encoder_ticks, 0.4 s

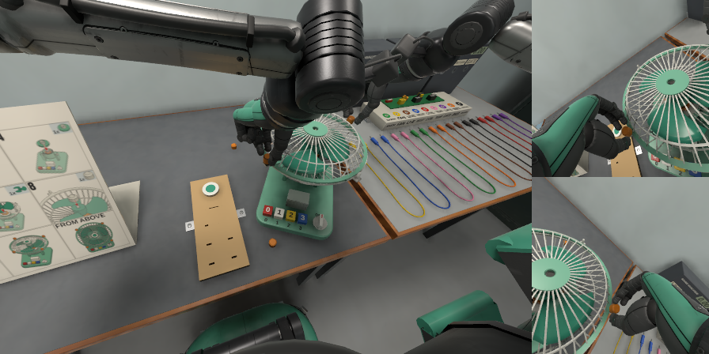R joints 82 94 -59 120 85 -65 21, 473 -361 197, 0 0 -100, 99 15 0, 18, tips 16 30 125, 24 60 126, 6 66 125, -10 42 60, -21 40 54. L joints 120 2 -91 106 75 -98 110, 398 -121 197, -1 0 -100, -99 -15 1, 19, tips 15 -30 125, 24 -65 125, 7 -62 126, -10 -42 60, -21 -41 54. Torso joints 204. Base. Camera 154 -26 446, 59 -23 -77, -30 -95 5
2976,3113,1374,3415,3012,1309,2283,18,16,30,125,24,60,126,6,66,125,-10,42,60,-21,40,54,3410,2074,1008,3253,2898,936,3302,19,15,-30,125,24,-65,125,7,-62,126,-10,-42,60,-21,-41,54,204,0,0,2048

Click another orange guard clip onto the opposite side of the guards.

2981,3113,1381,3412,3020,1299,2278,9,16,38,123,23,56,125,6,63,124,-10,40,66,-21,39,59,3414,2073,1016,3248,2903,931,3297,6,15,-36,124,24,-58,126,6,-56,125,-10,-40,66,-21,-39,59,204,0,0,2048
